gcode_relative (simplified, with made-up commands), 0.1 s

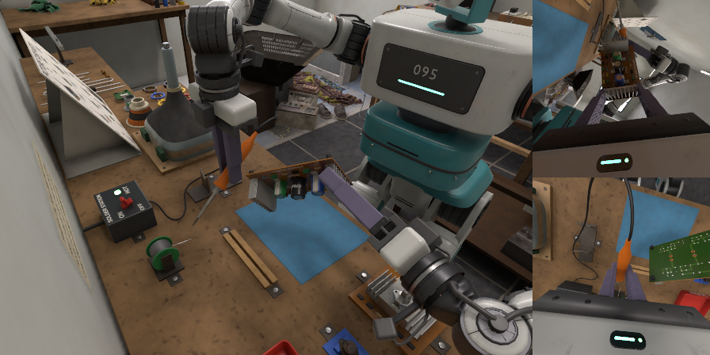R 537 -152 135, -5 0 -100, 4 100 0, 19. L 471 45 182, -25 -97 4, 60 -12 79, 69. Base. Camera 822 253 517, -53 -57 -63, -73 68 0

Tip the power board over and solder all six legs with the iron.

T1 G91 G1 X0.5 Y0.3 Z-0.5 A0.0 B0.0 C0.0 S0.0
T2 G91 G1 X1.6 Y0.6 Z1.9 A-0.2 B2.7 C1.1 S59.4
